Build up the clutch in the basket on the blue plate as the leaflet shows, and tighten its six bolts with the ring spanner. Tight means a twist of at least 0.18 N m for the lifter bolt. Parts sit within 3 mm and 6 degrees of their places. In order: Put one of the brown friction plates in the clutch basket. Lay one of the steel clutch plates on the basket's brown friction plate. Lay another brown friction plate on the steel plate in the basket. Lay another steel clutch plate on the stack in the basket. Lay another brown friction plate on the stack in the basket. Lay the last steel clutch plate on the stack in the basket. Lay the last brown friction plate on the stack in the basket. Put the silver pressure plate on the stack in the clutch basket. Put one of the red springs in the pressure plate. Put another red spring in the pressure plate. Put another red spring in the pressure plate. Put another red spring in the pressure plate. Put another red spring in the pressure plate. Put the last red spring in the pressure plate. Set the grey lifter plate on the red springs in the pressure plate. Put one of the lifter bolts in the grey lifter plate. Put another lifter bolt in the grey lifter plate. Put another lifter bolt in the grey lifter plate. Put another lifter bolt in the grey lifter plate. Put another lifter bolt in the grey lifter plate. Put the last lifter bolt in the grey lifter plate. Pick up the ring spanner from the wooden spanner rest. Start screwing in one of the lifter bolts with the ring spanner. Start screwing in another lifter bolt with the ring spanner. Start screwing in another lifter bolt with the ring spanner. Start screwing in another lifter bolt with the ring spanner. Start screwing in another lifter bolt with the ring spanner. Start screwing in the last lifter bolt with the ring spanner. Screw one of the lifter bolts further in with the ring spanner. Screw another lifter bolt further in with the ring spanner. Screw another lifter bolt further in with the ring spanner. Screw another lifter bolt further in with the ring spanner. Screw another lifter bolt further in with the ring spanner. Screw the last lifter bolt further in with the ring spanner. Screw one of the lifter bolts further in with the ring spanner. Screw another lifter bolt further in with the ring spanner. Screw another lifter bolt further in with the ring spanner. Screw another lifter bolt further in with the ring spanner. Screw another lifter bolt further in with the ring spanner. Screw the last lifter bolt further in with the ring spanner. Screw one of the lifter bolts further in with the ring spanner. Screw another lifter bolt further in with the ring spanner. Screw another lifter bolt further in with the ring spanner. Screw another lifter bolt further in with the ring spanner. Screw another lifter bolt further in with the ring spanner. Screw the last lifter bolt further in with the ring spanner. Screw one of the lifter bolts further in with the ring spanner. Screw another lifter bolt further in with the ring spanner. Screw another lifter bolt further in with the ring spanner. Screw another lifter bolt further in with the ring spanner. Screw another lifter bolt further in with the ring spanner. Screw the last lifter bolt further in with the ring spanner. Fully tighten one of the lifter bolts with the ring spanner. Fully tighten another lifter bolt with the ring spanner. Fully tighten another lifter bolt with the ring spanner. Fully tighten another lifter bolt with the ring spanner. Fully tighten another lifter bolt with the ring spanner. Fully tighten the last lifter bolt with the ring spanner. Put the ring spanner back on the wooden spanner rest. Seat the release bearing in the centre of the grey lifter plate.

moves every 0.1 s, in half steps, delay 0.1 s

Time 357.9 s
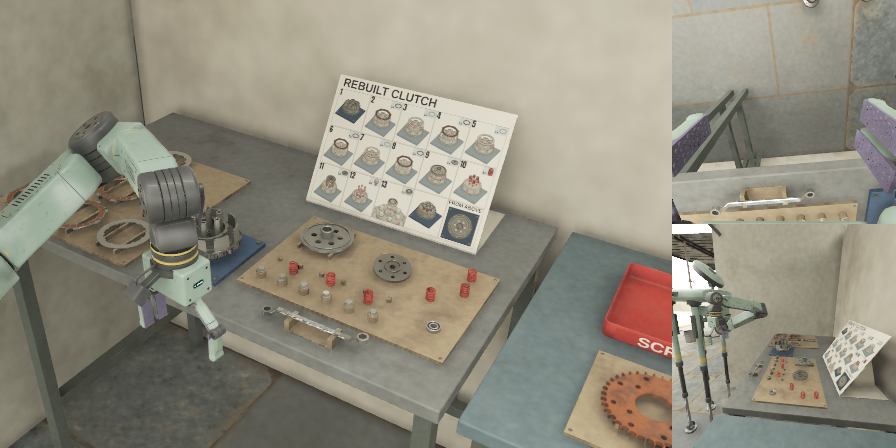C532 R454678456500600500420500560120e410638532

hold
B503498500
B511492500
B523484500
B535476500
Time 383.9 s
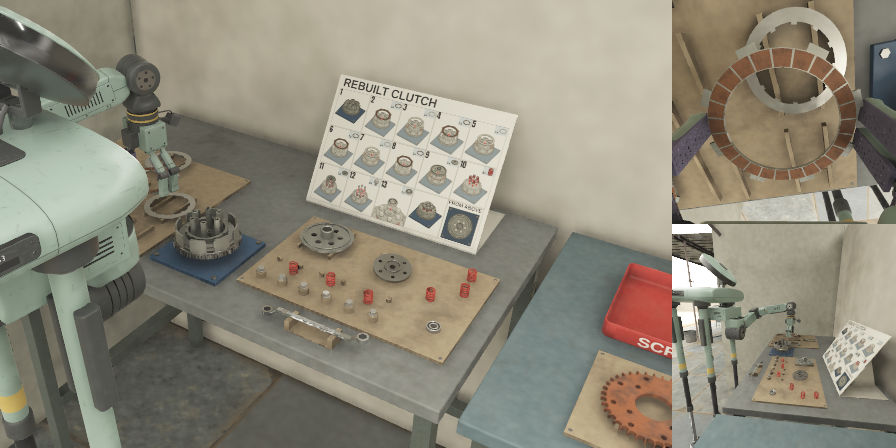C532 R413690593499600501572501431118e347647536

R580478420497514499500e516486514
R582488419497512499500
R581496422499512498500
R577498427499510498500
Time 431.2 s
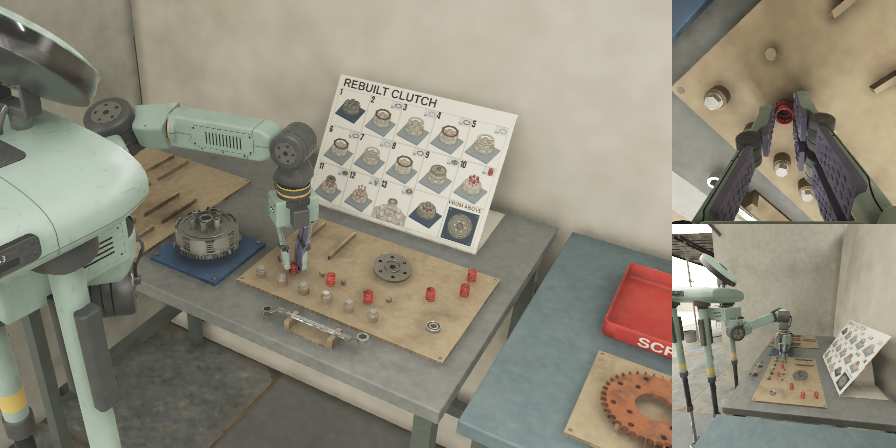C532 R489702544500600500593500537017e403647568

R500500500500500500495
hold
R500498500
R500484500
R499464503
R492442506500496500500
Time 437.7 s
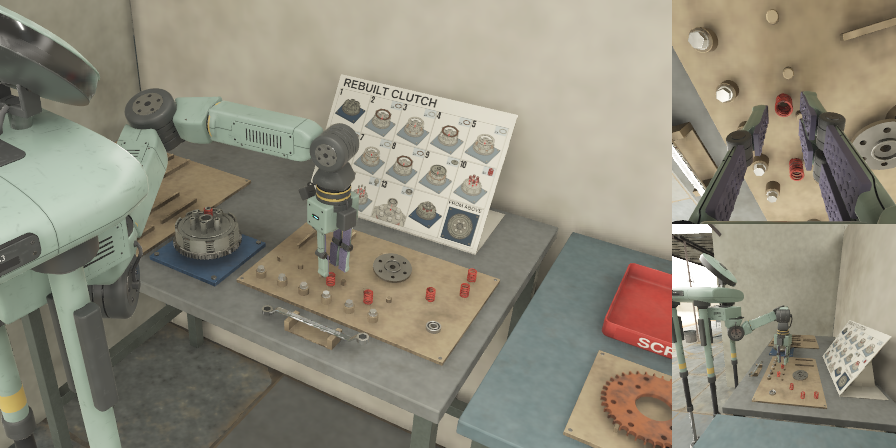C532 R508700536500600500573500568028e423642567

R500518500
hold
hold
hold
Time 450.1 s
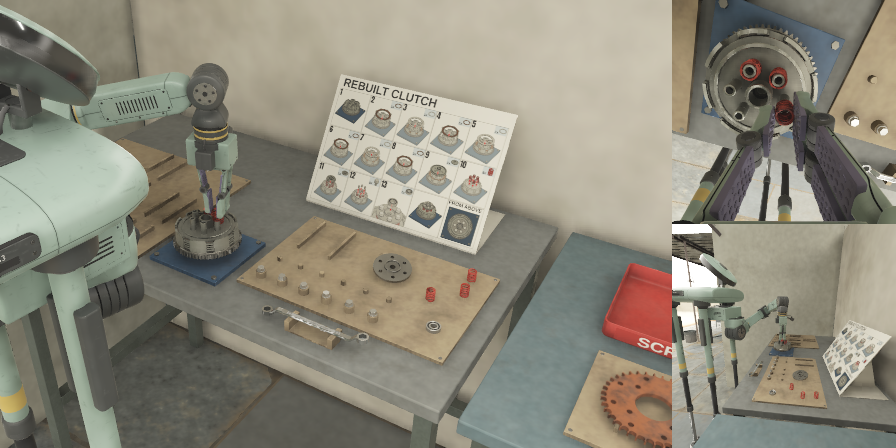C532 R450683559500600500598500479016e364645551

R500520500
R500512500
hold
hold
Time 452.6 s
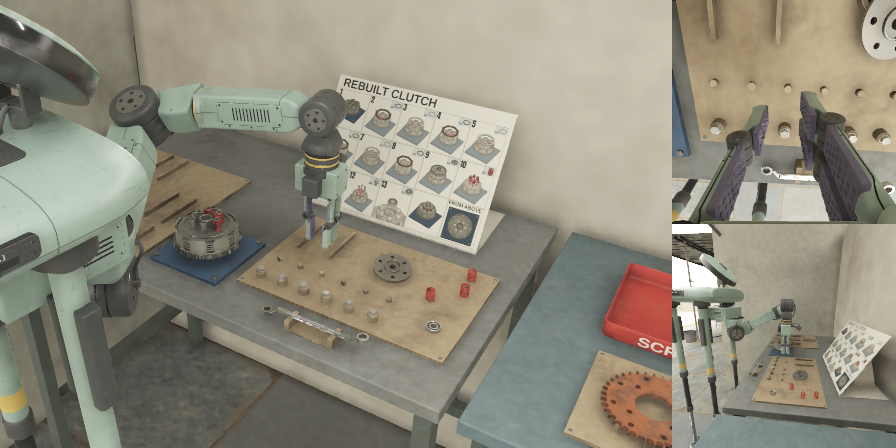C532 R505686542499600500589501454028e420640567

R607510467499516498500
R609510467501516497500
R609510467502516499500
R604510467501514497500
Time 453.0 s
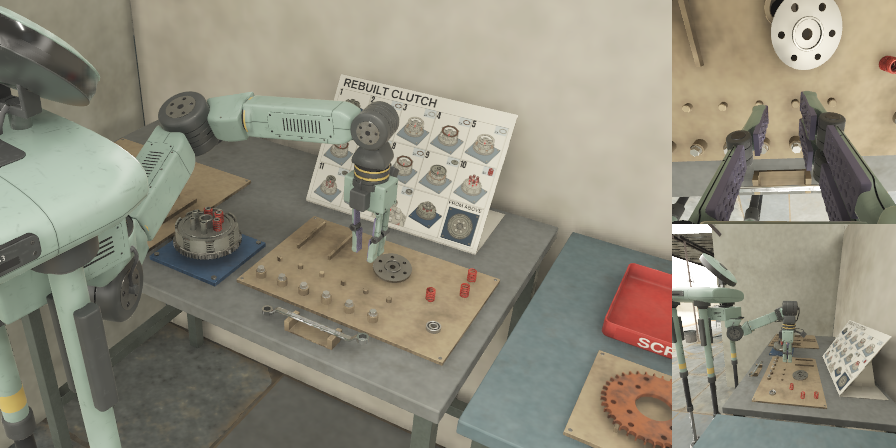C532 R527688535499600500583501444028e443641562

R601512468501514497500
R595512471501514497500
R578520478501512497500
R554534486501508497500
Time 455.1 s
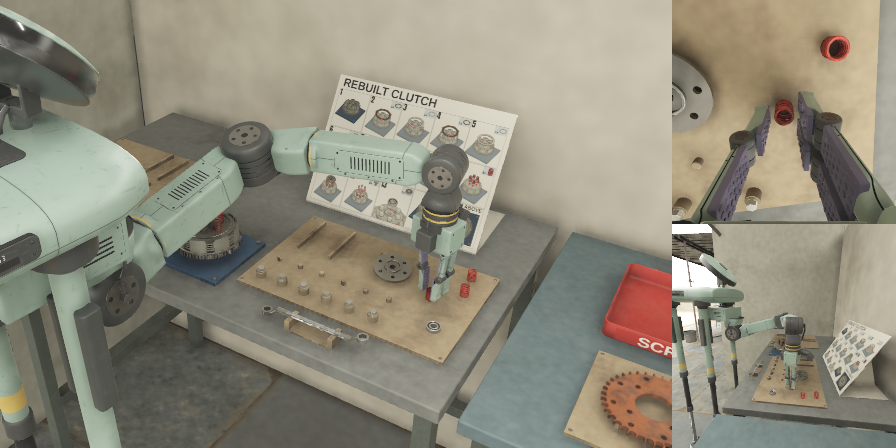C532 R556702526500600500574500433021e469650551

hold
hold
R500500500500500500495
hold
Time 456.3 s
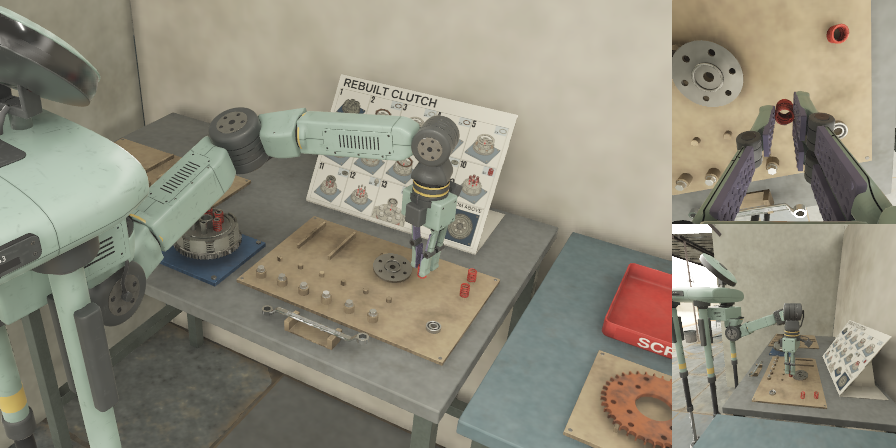C532 R548689528501600500571500430016e462643553

R388486531501516502500
R388486531499516503500
R387486529499516503500
R388486531498516501500
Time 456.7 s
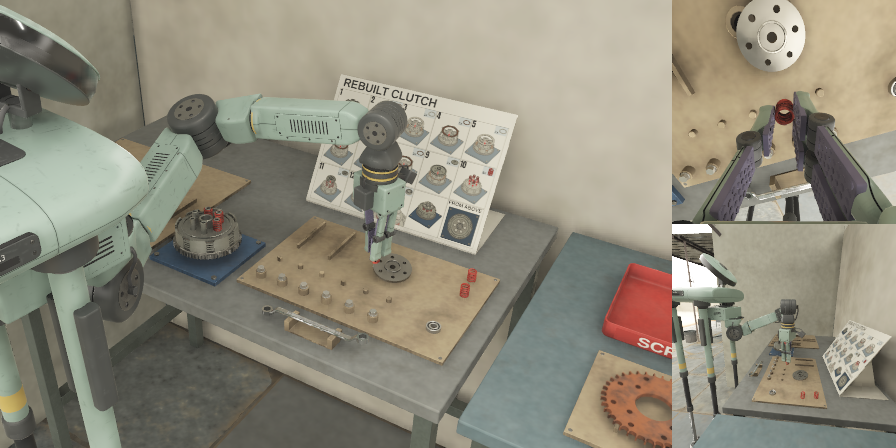C532 R526686534501600501563500423016e442642563

R388486531498516501500
R386486532499516503500e394516516
R387486529499516503500e395522511
R388486531499516503500e389518503
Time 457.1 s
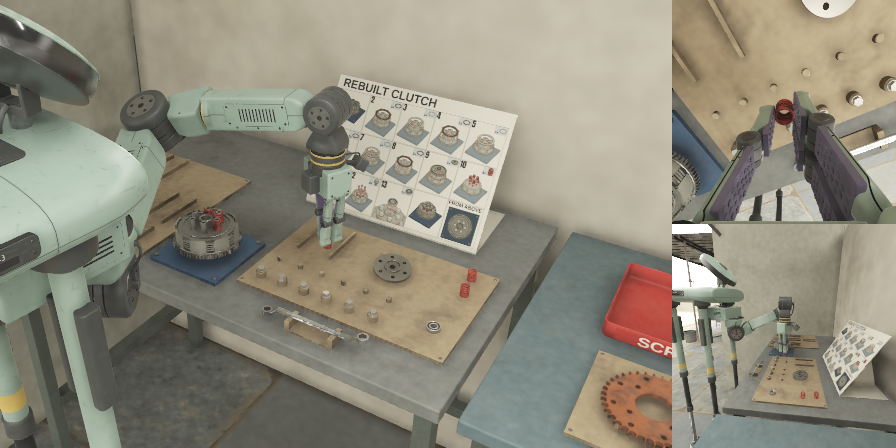C532 R500682541501600500553500415016e413644568

R386486532499516503500e380496485
R386486532499516503500e377492475
R385486530501516502500e373486462
R385486530500516500500e376496456
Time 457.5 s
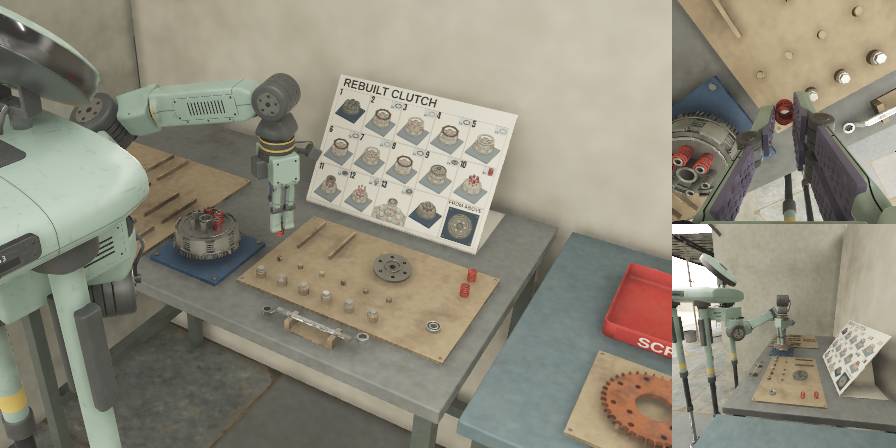C532 R480680546500600500544500410016e395644566

R387490529499516503500e380494445
R393494528499514503500e392504443
R407498525499510503500e405496438
R422500522498508501500e423502447
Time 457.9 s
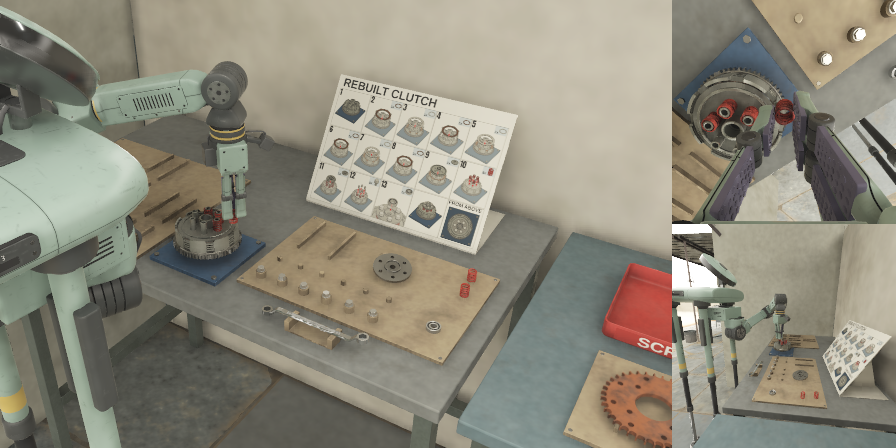C532 R457678552500600501534500406016e371644556

R447502516e448504464
R469510509e470502477
R487512505501502502500e486496485
hold
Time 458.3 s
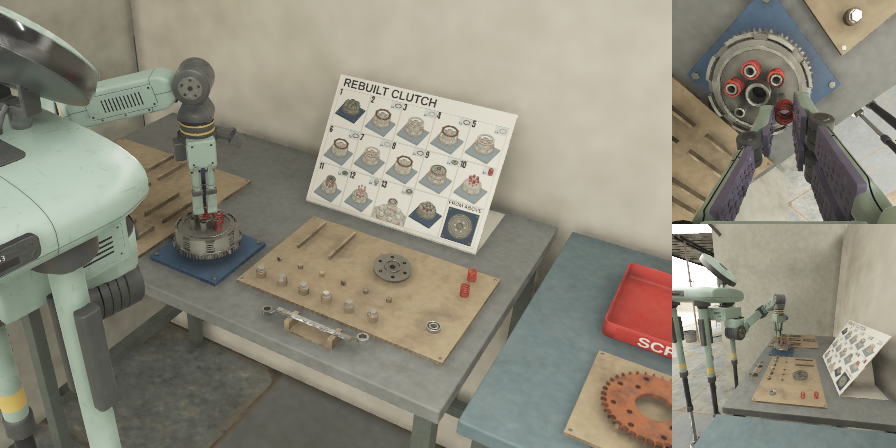C532 R445678555500600500531500405016e359644547

hold
hold
hold
R500508500
R500518500
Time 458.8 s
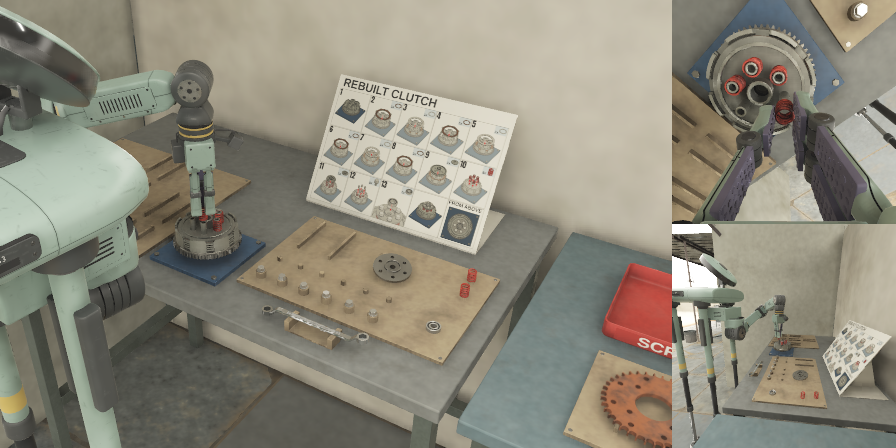C532 R444679556500600500530500405016e358644546

R500528500
R500530500
R500526500
R500520500
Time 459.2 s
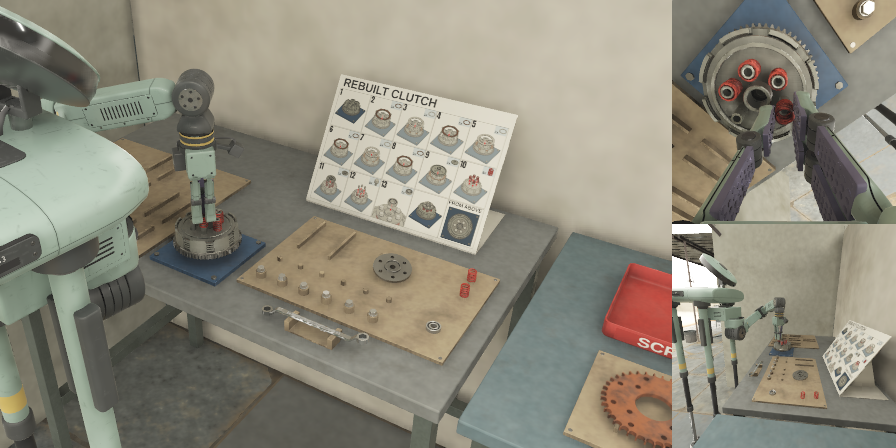C532 R444684555500600500530500405016e357646547

R500512500
hold
hold
R500500500500500500510
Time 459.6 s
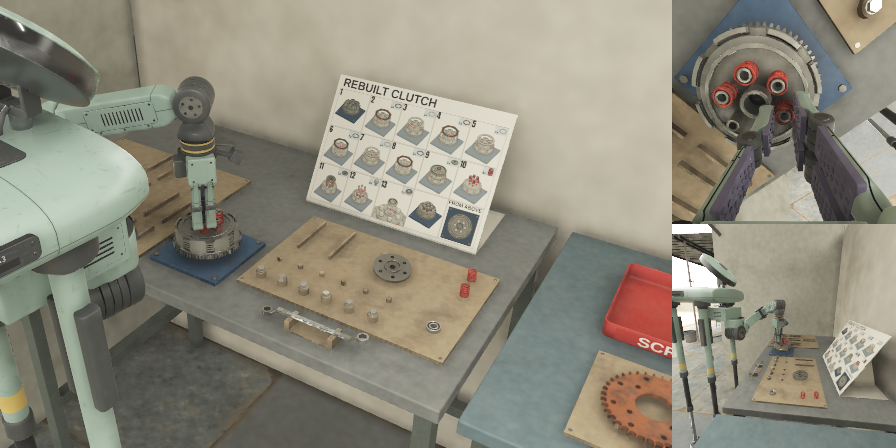C532 R444687556500600500530500405016e357648547

R500500500500500500507
hold
hold
R500498500
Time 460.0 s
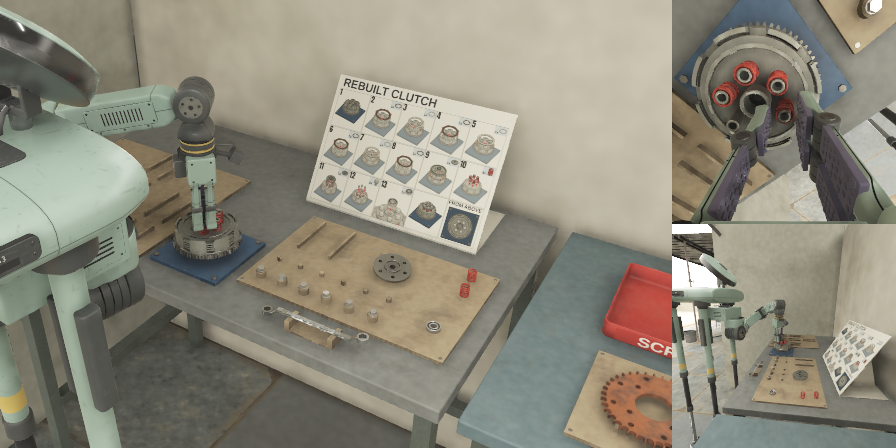C532 R444687556500600500530500405023e357648547

R500486500
R506472499500500500505
R526474493500502500500
R551484490500504500500
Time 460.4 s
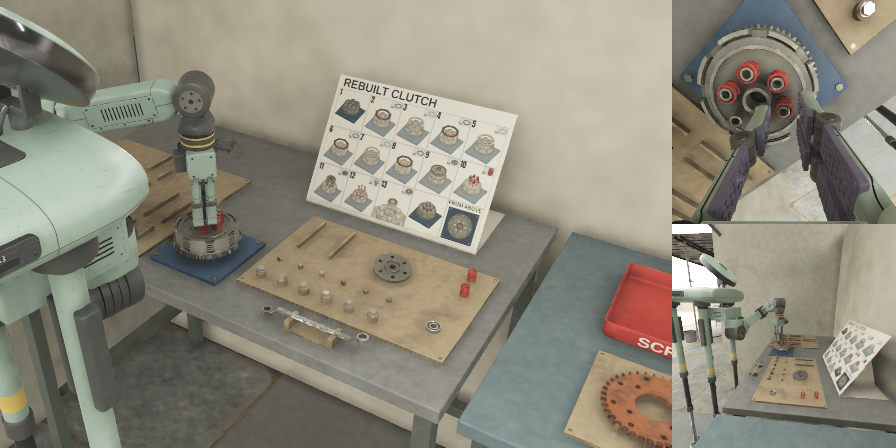C532 R445683555500600500530500405026e358646547

R582496485500508500500
R606502479500510500500
R615506475500512500500
R616506476499514498500
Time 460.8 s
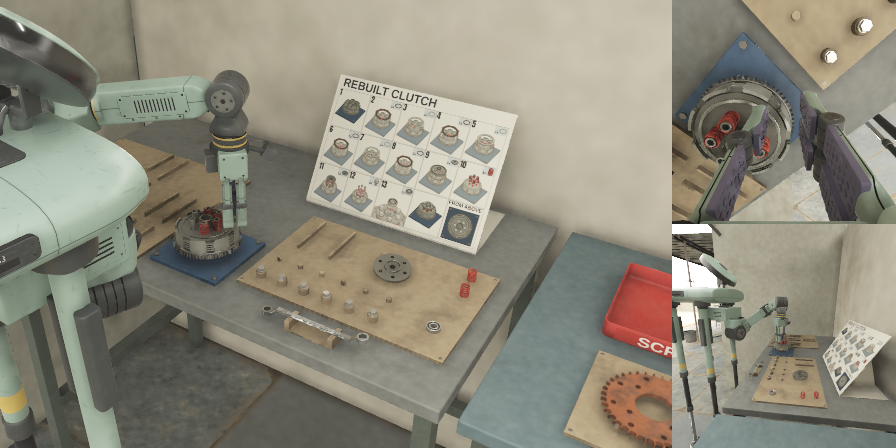C532 R463683552499600500525500403028e372640554

R616508476501514497500e619498547
R618510475501514497500e626516548
R618512475499514498500e627516536
R619510477500514500500
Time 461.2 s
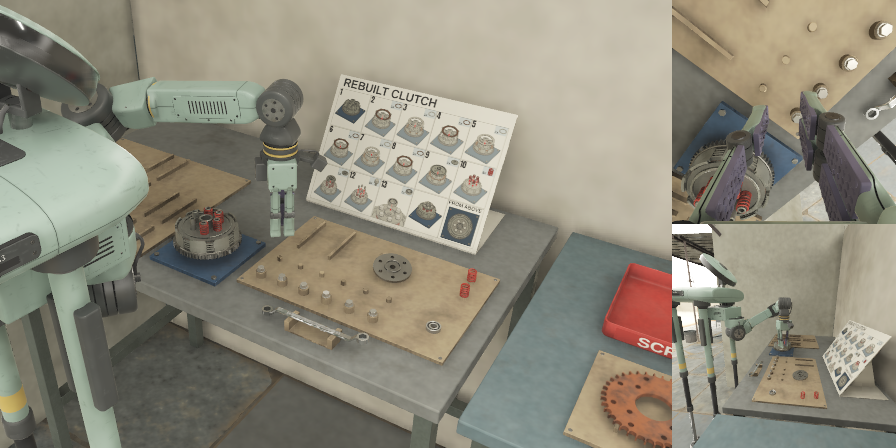C532 R486684547500600500515500401028e396638564

R619510477502514499500
R618510475501514497500
R614510477501514497500
R617510478501516497500
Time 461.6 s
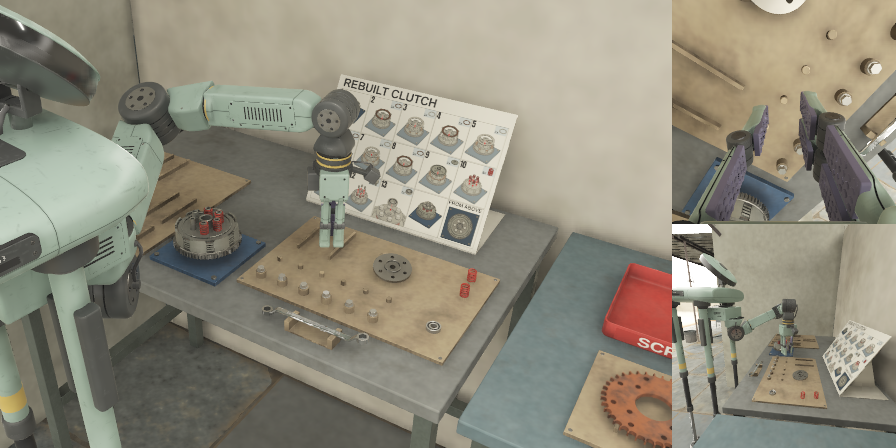C532 R510686542499600500505500400028e421638566

R616510476501514497500
R618510475501514497500
R616510476501514497500
R617510478501514497500
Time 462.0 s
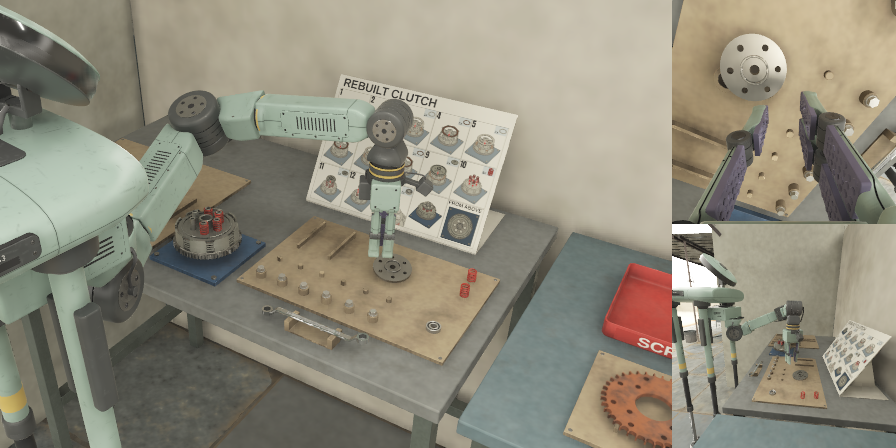C532 R537688536500600500494500400028e451640559

R619512477500514500500
R617512478502514499500
R612512478501514497500
R599514483501512497500
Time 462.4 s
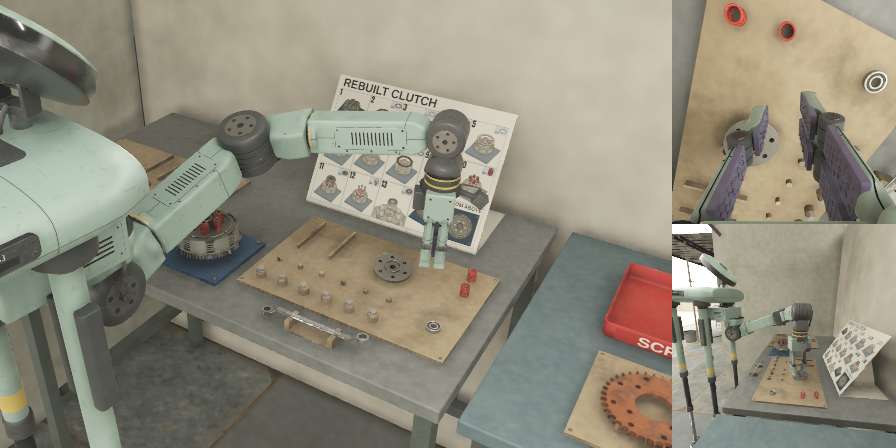C532 R558690532499600500485500401028e468643549

R576526486501510497500
R550540492502506499500
R526538498
R509528500
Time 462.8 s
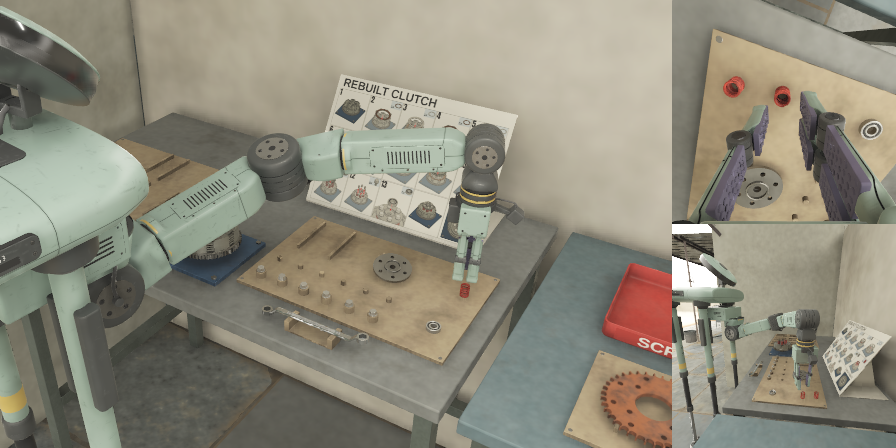C532 R572695529499600500479500402028e483649537

R501514502
hold
hold
hold
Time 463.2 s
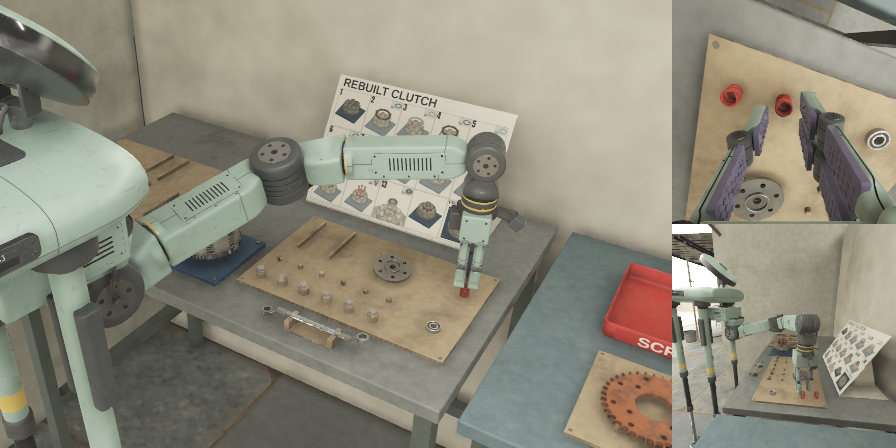C532 R572698529500600500479500402028e484650537

R500510500
R500520500
R500524500
R500518500
R500510500
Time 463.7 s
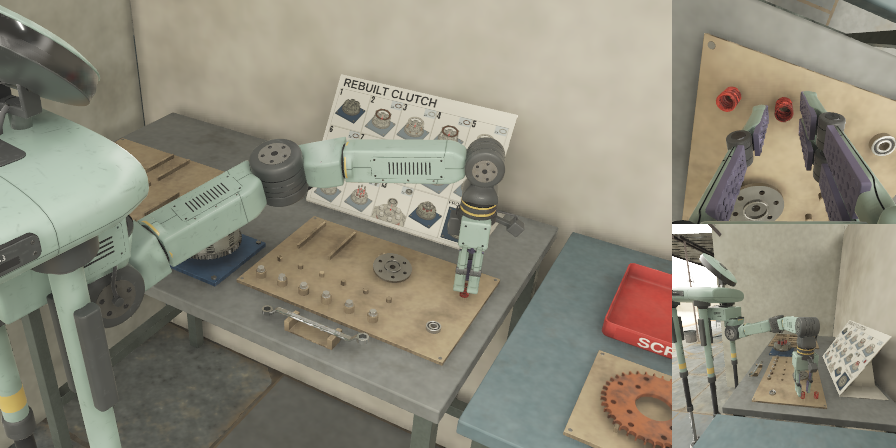C532 R572701529500600500479500402028e483652538

hold
R500500500
R500498500499502498484
hold
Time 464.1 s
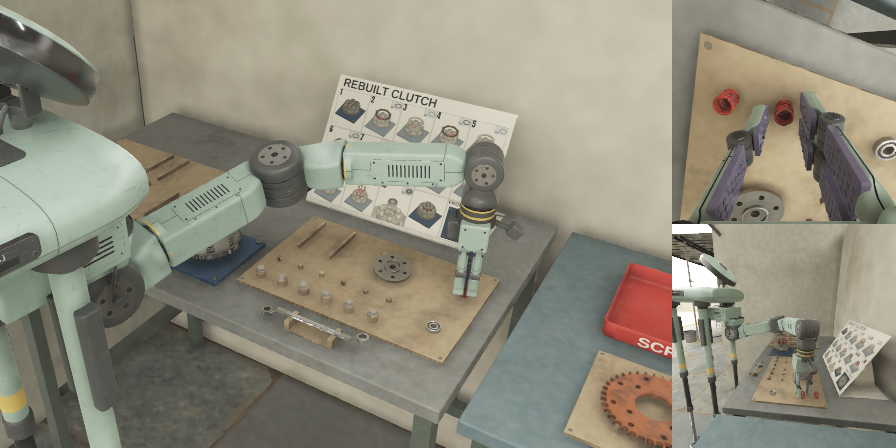C532 R572703529500600500479500402028e483652538

R500500500500500500500
hold
hold
hold
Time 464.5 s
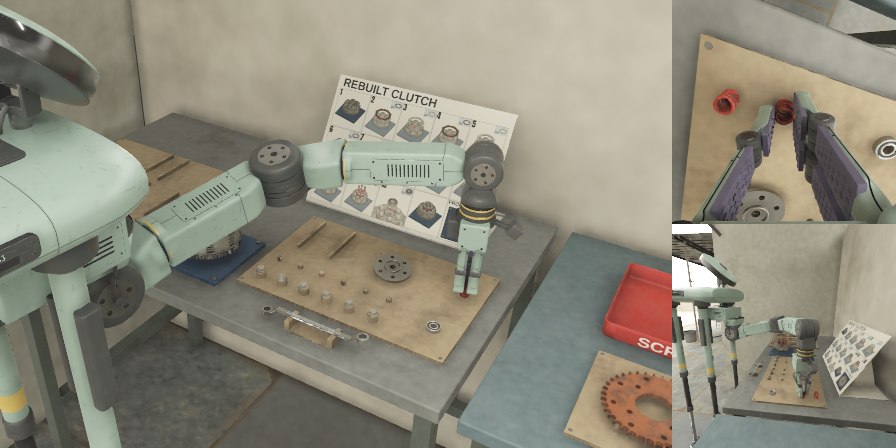C532 R572702529500600500479500402017e483652538

R500500500500500500495
hold
R500498500
R500484500
R498466501
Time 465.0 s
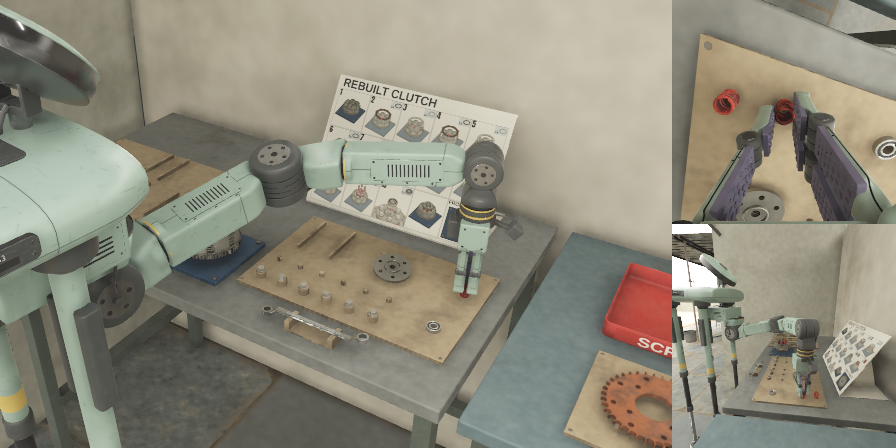C532 R572702529500600500479500402016e483652538

R491444500
R478436505500502500500
R447448511500506500500e453460535
R417468518500510500500e420462564
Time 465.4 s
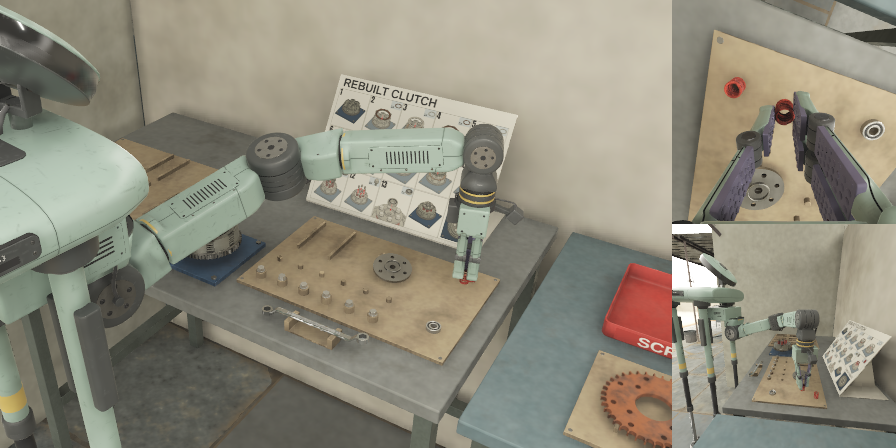C532 R571693530500600500479500402016e482648538

R397482524498512501500
R389488525499514503500
R386488527499514503500
R387488525499512503500
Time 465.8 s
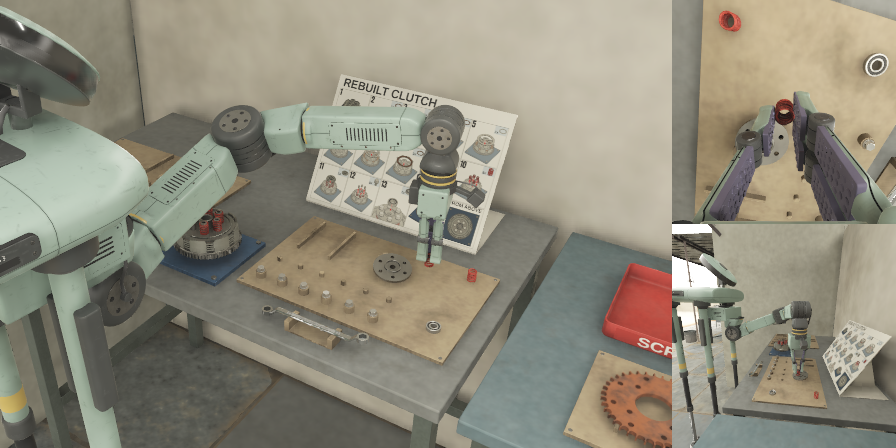C532 R551688534501600501470501404016e463641552

R385488525499512503500
R387490525499514503500
R385490525498514501500
R388488526498514501500
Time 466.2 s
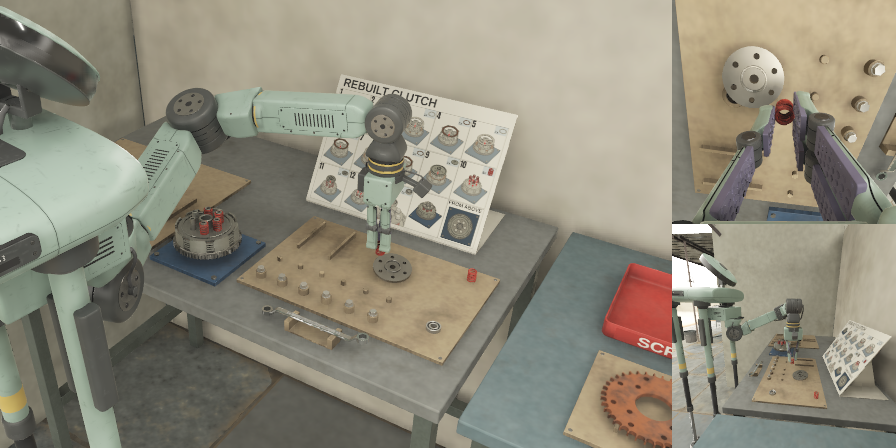C532 R528685539501600501462501408016e441638561

R388488526497514504500
R387490525499512503500
R387490525499512503500
R387488525499514503500
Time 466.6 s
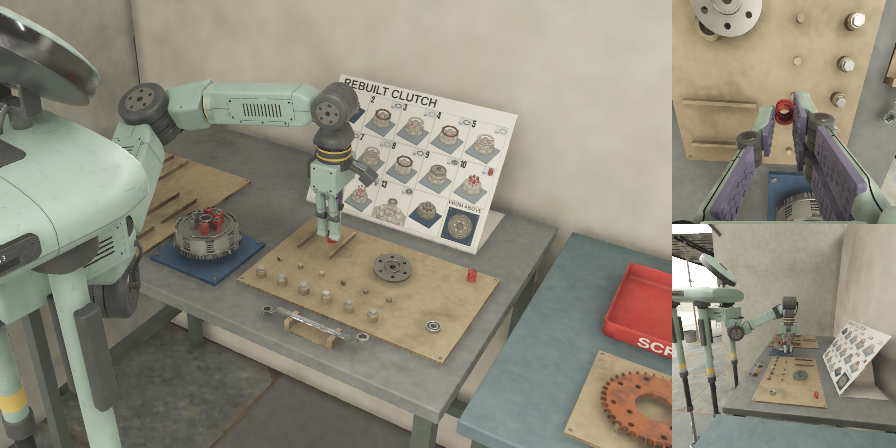C532 R502682545501600501452501412016e413639566

R388488526499514503500
R385488525498514501500
R385488525498514501500
R386488527499512503500e383508466
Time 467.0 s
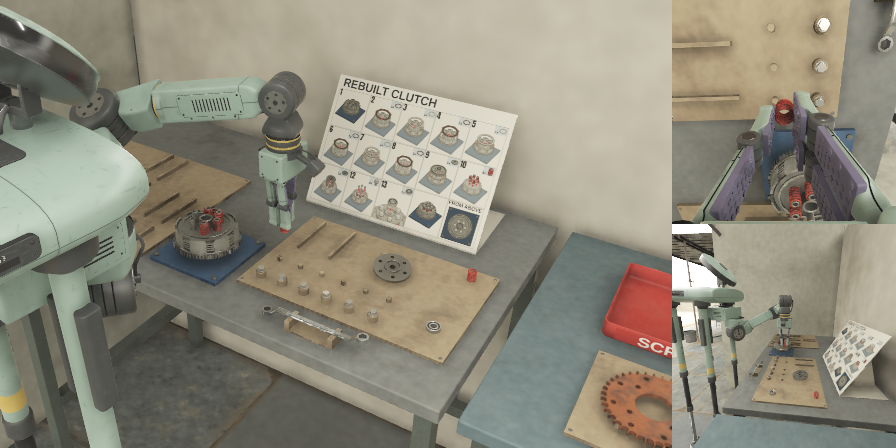C532 R479680550501600500444501417016e390644565

R386490527499512503500e385498451
R387490525501512502500e385490438
R391494524500512500500e394504438
R399496523498510501500e404496430
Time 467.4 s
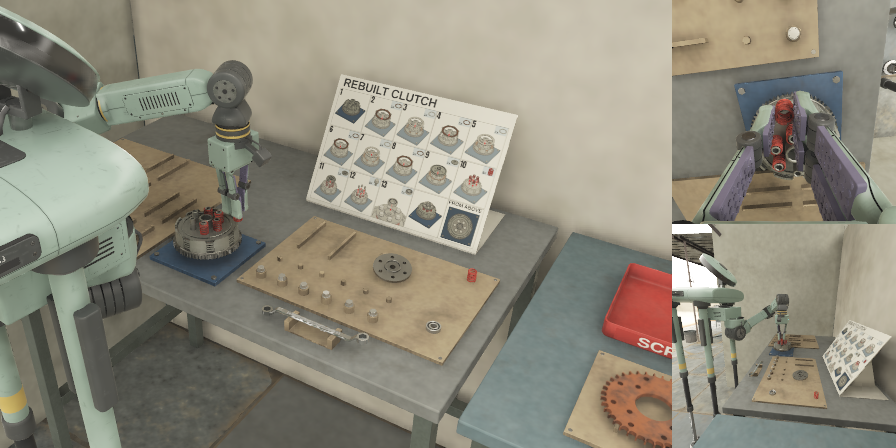C532 R459678554501600500438501422016e372644556

R417500518498506501500e427502441
R433502514501504502500e444496448
R458508510501504502500e465492462
R479510507e482486473
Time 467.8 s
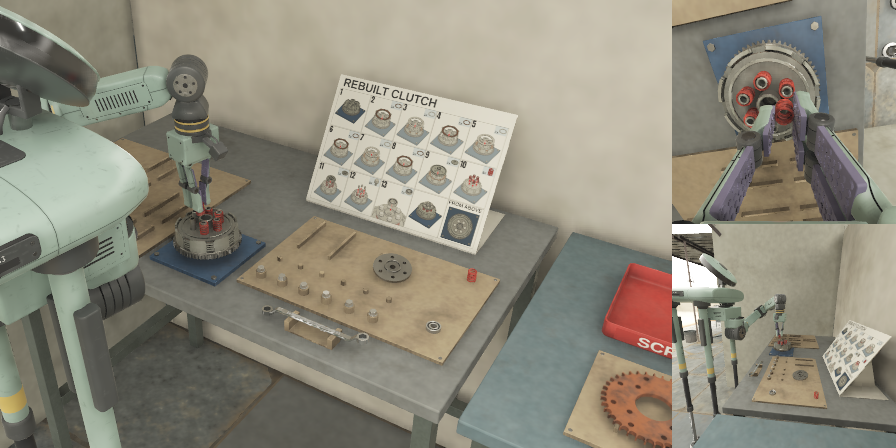C532 R441678558501600500434501425016e355644544

R494508501e494492488
Re498498496
hold
hold
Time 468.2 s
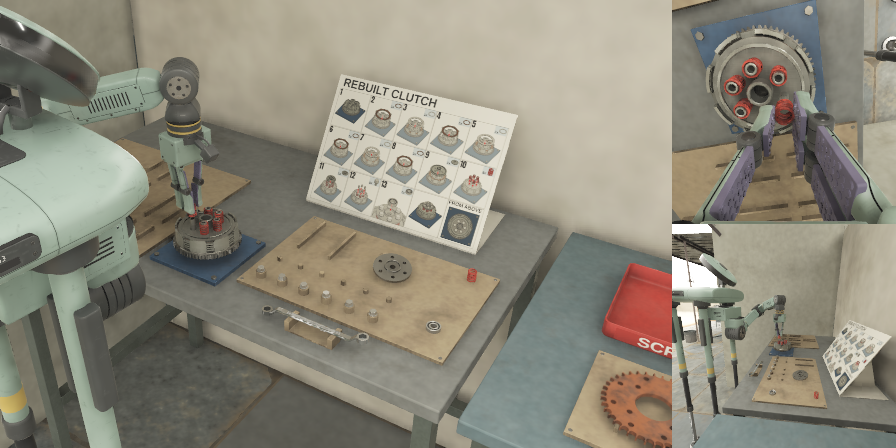C532 R438679559500600500433500426016e353642540

R501510502
R501518502
R501526502
R500528500
R500526500
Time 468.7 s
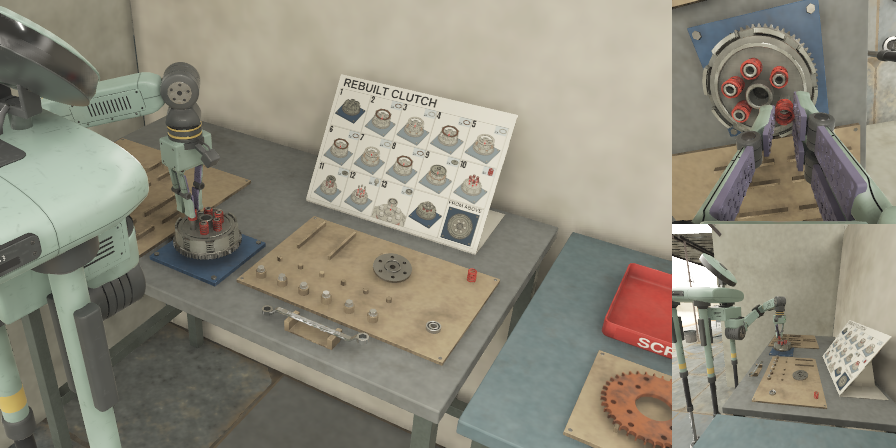C532 R438682559500600500433500426016e353644541

R500522500
R500512500
hold
hold
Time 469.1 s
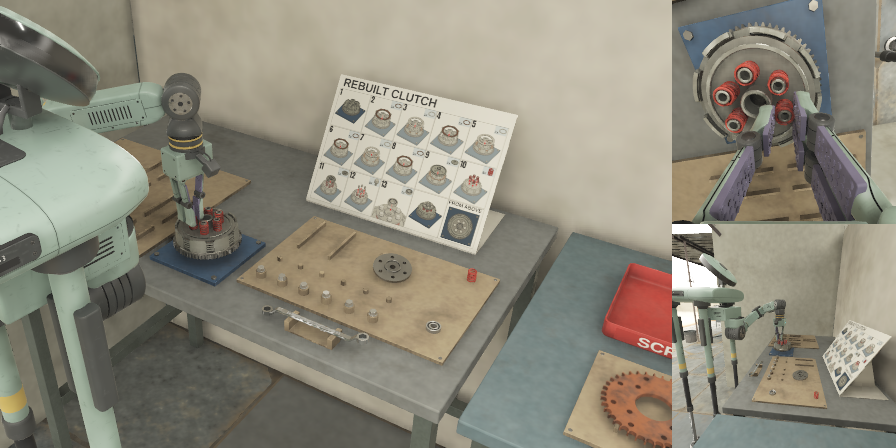C532 R438687559500600500433500426016e352646541

R500500500500500500510
R500500500500500500507
hold
hold
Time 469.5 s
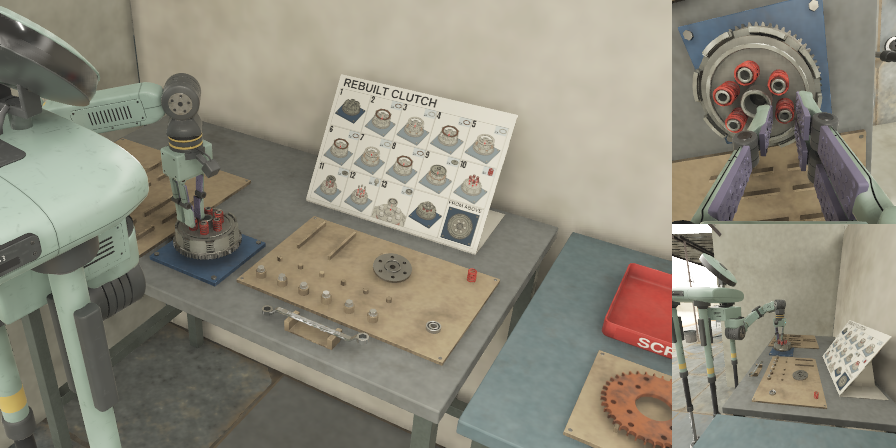C532 R438687559500600500433500426023e352646541

R500498500
R500486500
R504474500500500500505
R525474496500502500500
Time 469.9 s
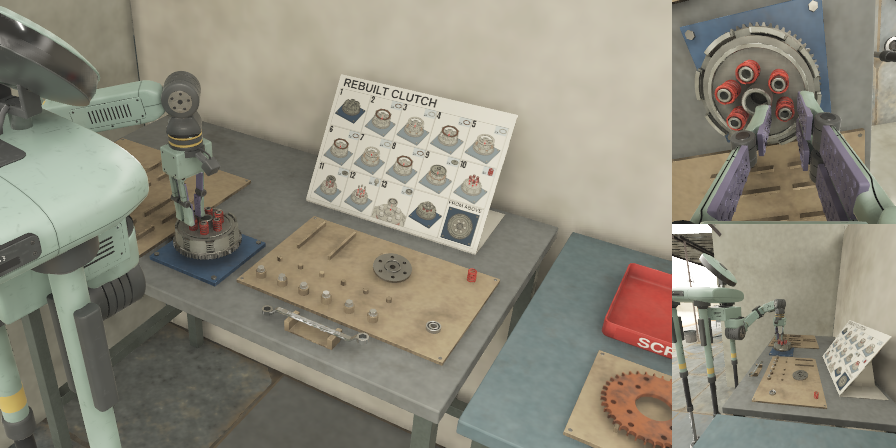C532 R438685559500600500433500426023e352646541

R550484492500506500500
R582494489500508500500
R602500488500510500500e586462550
R614502486500512500500
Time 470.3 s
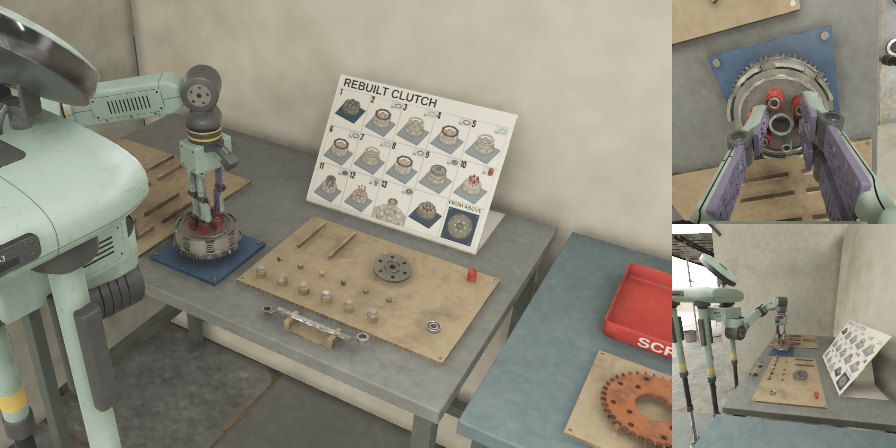C532 R450682558500600500430500429028e360641547

R616504485500514500500e610486560
R616506485499514498500e614512565
R616508485499514498500e615512553
R618510484501514497500
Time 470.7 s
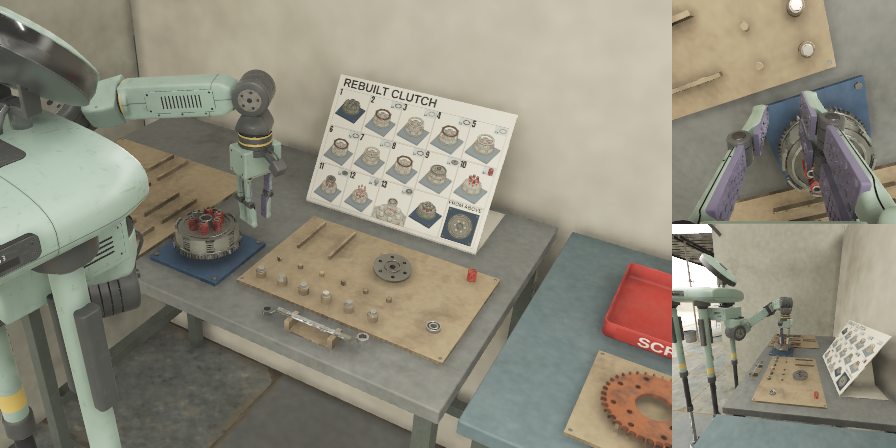C532 R474683555500600499423499436028e382637559

R616510485502514499500
R616510485502516499500
R617510487501516497500
R619508486501516497500
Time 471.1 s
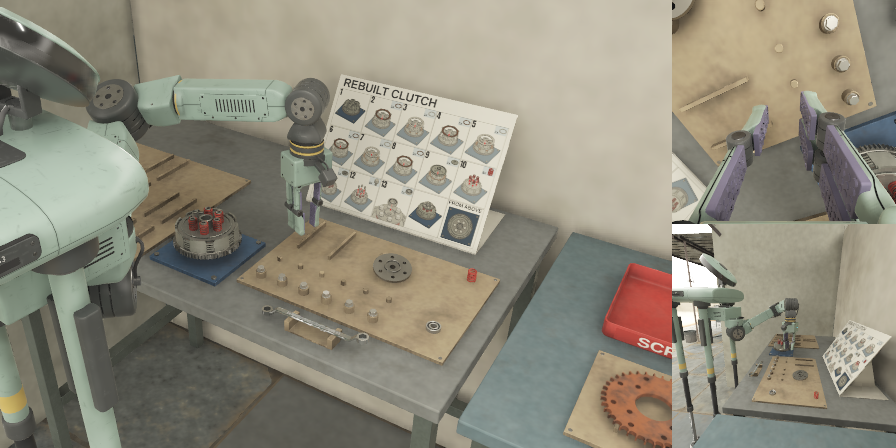C532 R498685552499600500417499444028e407637565

R619508486501514497500
R616510485501514497500
R616510485501516497500
R617510487501516497500
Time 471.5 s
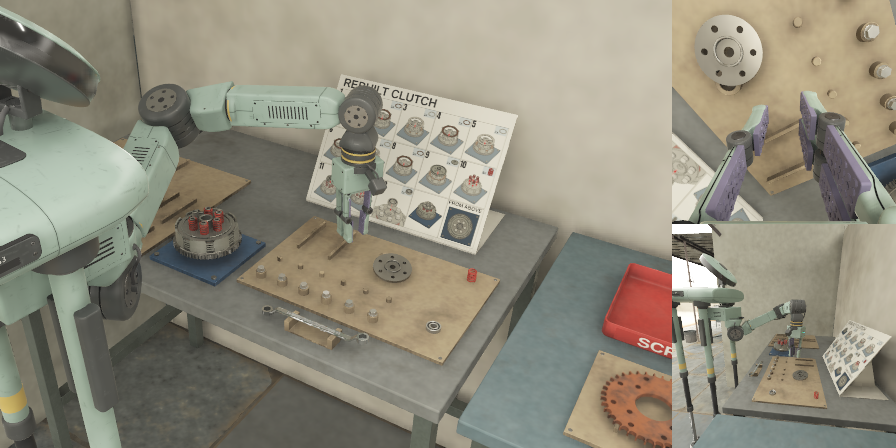C532 R522687549500600500412499453028e431638564

R617510487500514500500
R617510487500514500500
R619510486501516497500
R617512487503516496500
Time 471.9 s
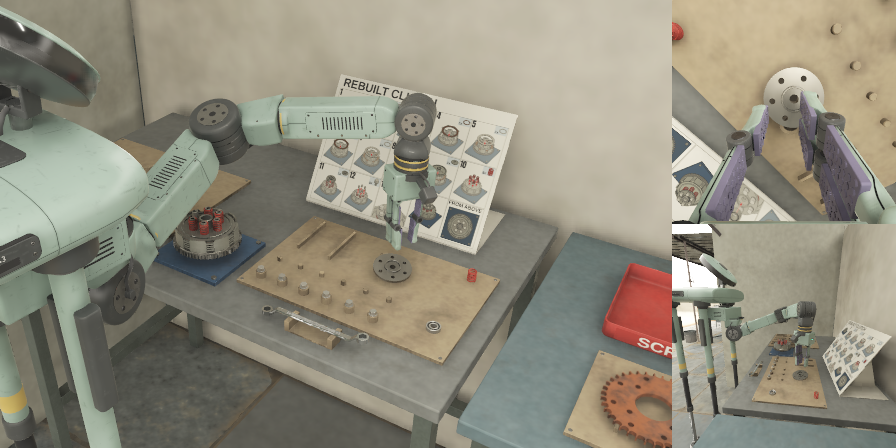C532 R545688546499600499407499462028e455642557

R617512487501516497500
R613512487502514499500
R603514490501512497500e604524400
R574526491501510497500e575522419
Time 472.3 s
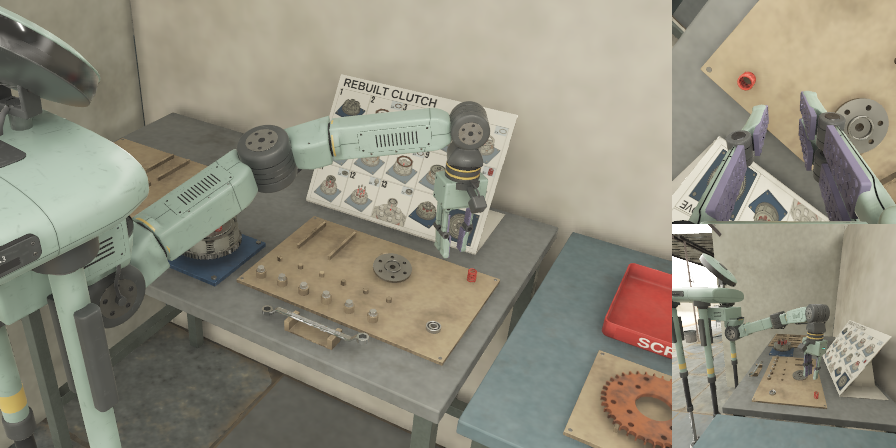C532 R569690542499600499404499472028e478647542

R547538496
R523538502504504498500
R511528503
R503514501
